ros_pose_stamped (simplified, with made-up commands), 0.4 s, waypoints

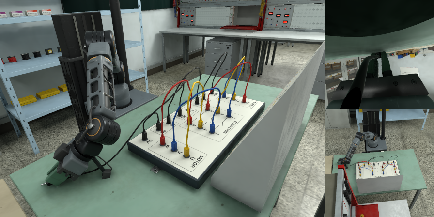R 401 -478 22, -43 -66 -62, 84 -54 0, 12. Base. Camera 906 -589 431, -59 66 -46, 76 64 -5
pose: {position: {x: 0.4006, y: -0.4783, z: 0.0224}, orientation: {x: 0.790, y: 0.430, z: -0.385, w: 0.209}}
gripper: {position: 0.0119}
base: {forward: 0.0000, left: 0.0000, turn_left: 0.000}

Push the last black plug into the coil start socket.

pose: {position: {x: 0.4006, y: -0.4734, z: 0.0425}, orientation: {x: 0.804, y: 0.421, z: -0.371, w: 0.195}}
gripper: {position: 0.0000}
base: {forward: 0.0001, left: 0.0000, turn_left: 0.000}
